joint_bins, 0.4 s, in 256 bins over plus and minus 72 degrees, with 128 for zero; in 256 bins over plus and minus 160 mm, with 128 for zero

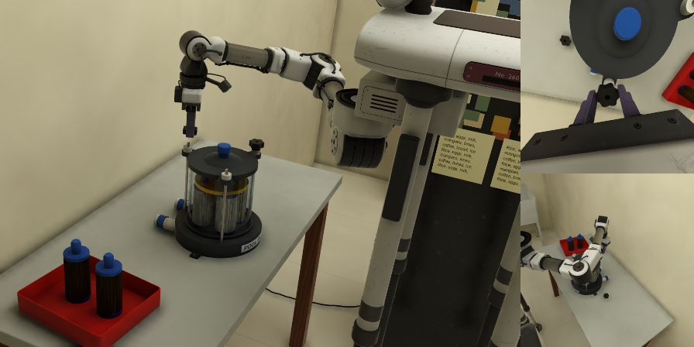R joints 62 97 -76 109 -80 100 -159, 699 -62 288, 1 -1 -100, -45 89 -1, 38. Torso joints 667. Base. Camera -6 1224 880, 32 -84 -43, -91 -40 9

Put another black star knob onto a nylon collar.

128 126 126 128 126 127 125 2 128 128 128 128
